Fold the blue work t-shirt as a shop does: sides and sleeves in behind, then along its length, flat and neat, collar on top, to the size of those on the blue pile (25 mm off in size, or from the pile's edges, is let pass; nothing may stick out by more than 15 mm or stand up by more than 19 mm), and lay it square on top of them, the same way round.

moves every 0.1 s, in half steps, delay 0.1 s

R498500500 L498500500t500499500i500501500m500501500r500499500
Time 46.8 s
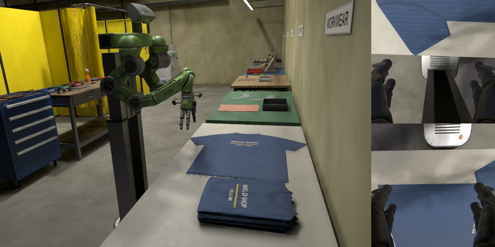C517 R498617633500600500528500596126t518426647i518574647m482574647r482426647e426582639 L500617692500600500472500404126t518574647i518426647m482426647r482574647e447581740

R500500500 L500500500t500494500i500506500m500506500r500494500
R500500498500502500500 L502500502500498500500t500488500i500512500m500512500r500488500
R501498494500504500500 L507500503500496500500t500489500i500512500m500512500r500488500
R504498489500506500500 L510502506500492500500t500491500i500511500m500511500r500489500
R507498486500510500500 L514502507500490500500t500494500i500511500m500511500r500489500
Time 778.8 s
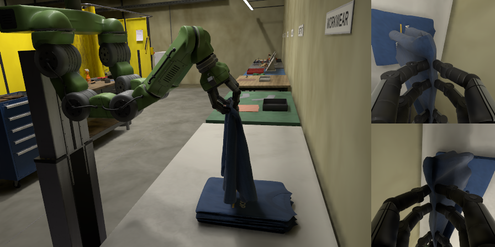C517 R536557469549587500413548513002t517491645i518509645m482510646r482492646e447553480 L541558500547587485586451487002t519505645i518487645m482492648r482509647e464551547

hold
hold
hold
hold
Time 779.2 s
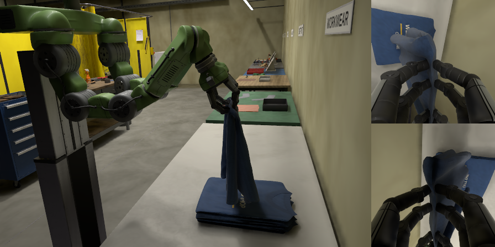C517 R535557468549587500414549513002t517491645i518509645m482510646r482492646e447553480 L540557499547587485586451487002t519505645i518487645m482492648r482509647e464551547

hold
hold
hold
hold
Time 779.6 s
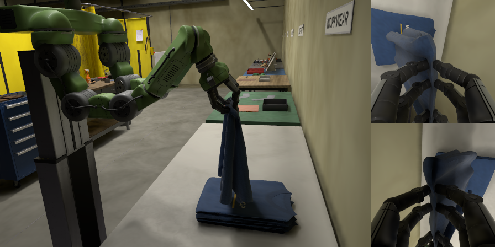C517 R535557469549587500414549513002t517491645i518509645m482510646r482492646e447553480 L540557499547587485586451487002t519505645i518487645m482492648r482509647e464551547

hold
hold
R498498502
R500498502 L501498504500502500500
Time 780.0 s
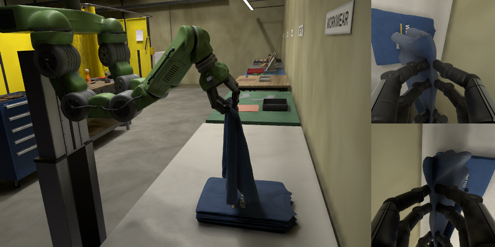C517 R535557469549587500414549513002t517491645i518509645m482510646r482492646e447553480 L540557499547587485586451487002t519505645i518487645m482492648r482509647e464551547

R502498502500502498500 L505498503500502498500
R507498503499502496500 L507498505499502496500
R509498504499502494500 L511498504499502494500
R511498504499502494500 L513498503
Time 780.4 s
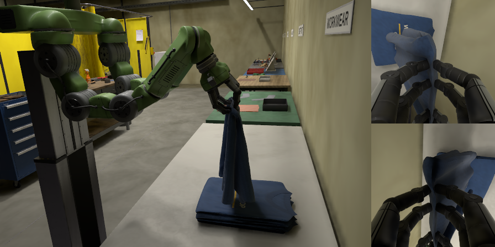C517 R537557469550587500414550514002t517491645i518509645m482510646r482492646e448554480 L541557499548586485586450486002t519505645i518487645m482492648r482509647e464551547

R515498503499502494500 L517498504499502494500
R519496502498502492500 L519498504498502492500
R521498504498502492500 L523500503498502492500
R523498503498502492500 L526498505498502490500
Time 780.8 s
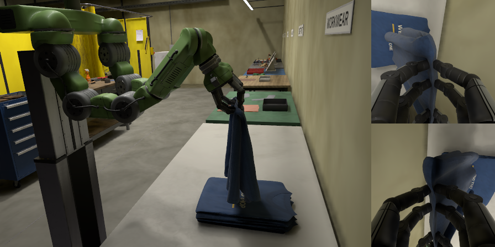C517 R540557469554584498417553514002t517491645i518509645m482510646r482492646e449555481 L545557499551584483584447486002t519506645i518487645m482492648r482509647e465552547

R525498503498502490500 L529498504500502490500
R528498504499502488500 L531498503500502490500
R531498503499502488500 L533498503497502488500
R533498501497504488500 L535498502497502486500
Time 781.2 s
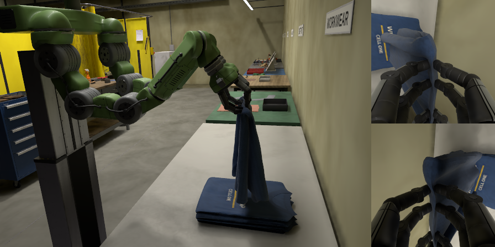C517 R547557469559581497420559515002t517491645i518509645m482510646r482492646e451556482 L552557499556581482580442485002t519506645i518487645m482492648r482509647e467553548

R535498502497504488500 L538500504497504486500
R535498502497502486500 L538500504497504488500
R537498502497502486500 L540498504497502488500
R539500500497502486500 L541498501497502486500
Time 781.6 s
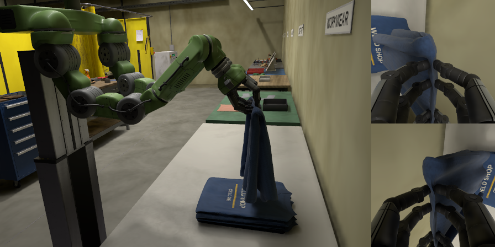C517 R555557469565576495426565515002t517491645i518509645m482510646r482492646e453556482 L561558499562576479574435485002t519506645i518488645m482492648r482509647e469554549

R541498499497502486500 L543500501497502486500
R541498499497502486500 L543498501497502486500
R541500499497502486500 L543500499497502486500
R541502499497502486500 L543500499497502486500
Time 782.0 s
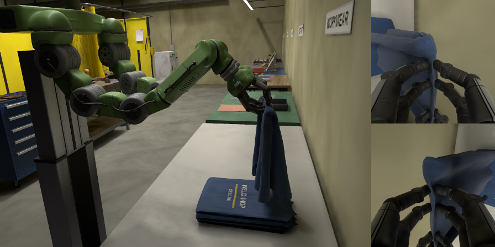C517 R564557469572569492432572515002t517491645i518509645m482510646r482492646e455556483 L571558499568570477568428485002t519506645i518488645m482492647r482509647e472554550

R540502497497502486500 L543502499497502486500
R540500497497502486500 L543502499497502486500
R538502498497502486500 L543502499497502486500
R538504498497502486500 L541502499497502486500
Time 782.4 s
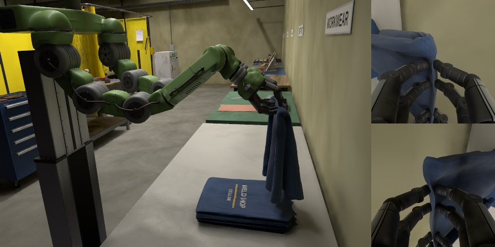C517 R574558468577563490439578514002t517491645i518509644m482509646r482492647e458556483 L581558498574563475561422486002t519506645i518488645m482492647r482509647e475553550

R536504498497502488500 L539504500497502488500
R536504496497502488500 L536506498497502488500
R534504497497502488500 L536504498497502488500
R532504497498502490500 L534504499498500490500
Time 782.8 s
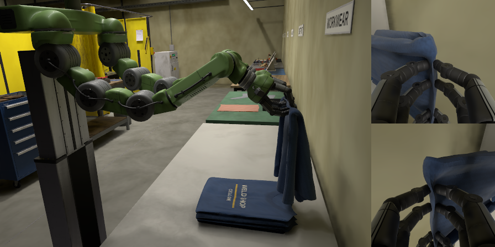C517 R583559467582556488445583513002t517491645i518509644m482509646r482492647e460554484 L590559497578556473555417487002t519506645i518488645m482492647r482509647e478551551

R530504497498500490500 L530502497498500490500
R526504496498500492500 L528502498498502490500
R521504495498502492500 L524502499498502492500
R520500498498502492500 L522502499498500492500
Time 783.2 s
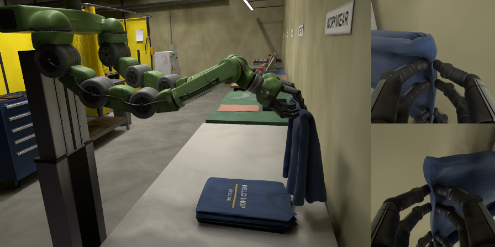C517 R590561466585551487451586512002t517491645i518509644m482509646r482492647e463551484 L598561496581551471549414488002t519506645i518488645m482492647r482509647e481548551

R518502498499500494500 L518502500499500494500
R516500499499500494500 L515502501499500494500
R510500498 L510498500
R506500499499500496500 L506500501499500496500
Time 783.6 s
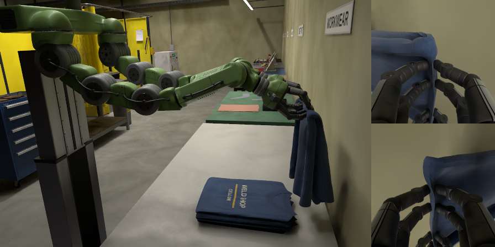C517 R595561466587547486454588512002t517491645i518509644m482509646r482492647e465549483 L603561495583547471546412489002t519506645i518488644m482492647r482509647e483545550

R504496499r500535477 L504496501
R500500500
L498496502
hold
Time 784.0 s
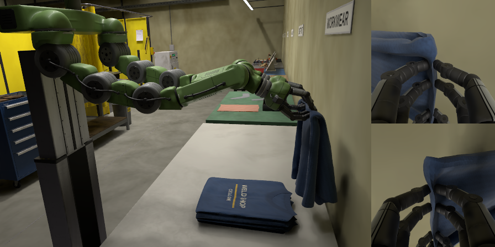C517 R597562465588546486456589511002t517491645i518509644m482509646r482492647e466548483 L605562495584546471545411489002t519506645i518488644m482492647r482509647e484543550

hold
hold
hold
hold
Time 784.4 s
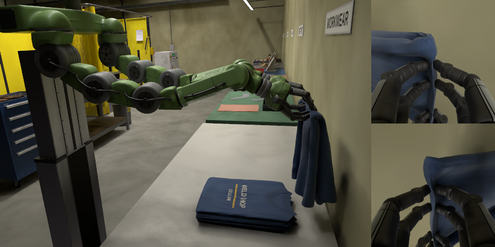C517 R597562465588546486456589511002t517491645i518509644m482509646r482492647e466547483 L605562495584546470545411489002t519506645i518488644m482492647r482509647e484543550

L492496502
R494496499
hold
hold
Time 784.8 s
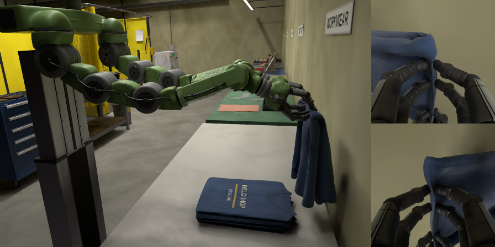C517 R597562465588546486456589511002t517491645i518509644m482509646r482492647e466548483 L605562495584546471545411489002t519506645i518488644m482492647r482509647e484543550

hold
R496498501
hold
hold
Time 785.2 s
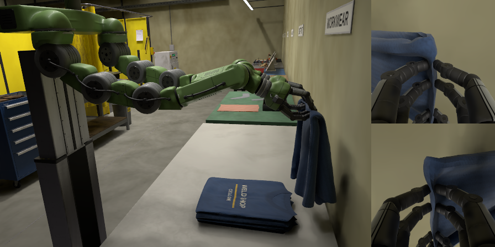C517 R597562465588546486456589511002t517491645i518509644m482509646r482492647e466548483 L605562495584546470545411489002t519506645i518488644m482492647r482509647e484543550

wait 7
R496498501 L497498503502500498500
R498500502 L497500505
R501504504500500498500 L501504506500500498500
R503506505499500496500 L504506507499500496500
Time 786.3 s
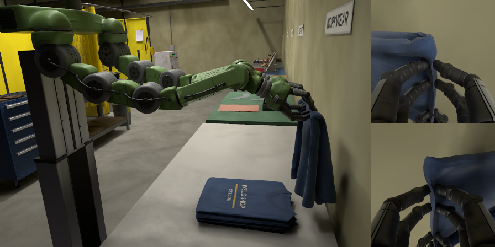C517 R597562465588546486456589511002t517491645i518509644m482509646r482492647e466547483 L605562495584545471544411488002t519506645i518488644m482492647r482509647e484543550

R506510507 L506508507
R506510507497500497500 L506510509499500496500
R505508505 L506508509
R503508505499500496500 L504508507499500496500
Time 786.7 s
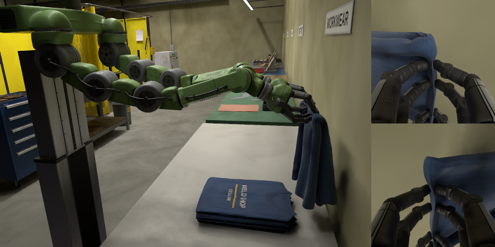C517 R599564466589544485457590511002t517491645i518509644m482509646r482491647e467547484 L607564496585543470542410489002t519506645i518488644m482492647r482509647e485542550

R501504504 L501504506
R498502502 L497502507
hold
hold
